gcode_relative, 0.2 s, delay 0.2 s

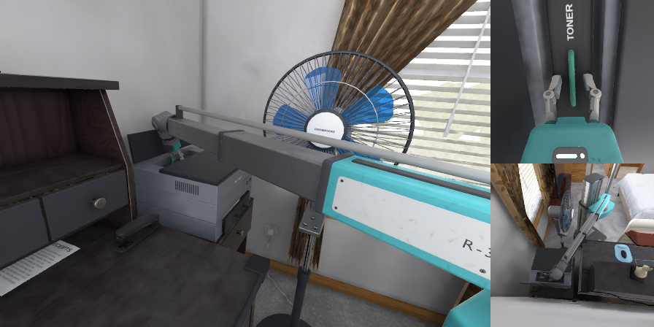R 323 -1042 115, -31 -31 -90, -71 70 1, 33. Camera 467 -45 437, -41 -86 -31, -91 41 7

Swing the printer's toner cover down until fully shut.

G91 G1 X-0.1 Y-0.1 Z4.3 A0.0 B0.0 C0.0 S34.3
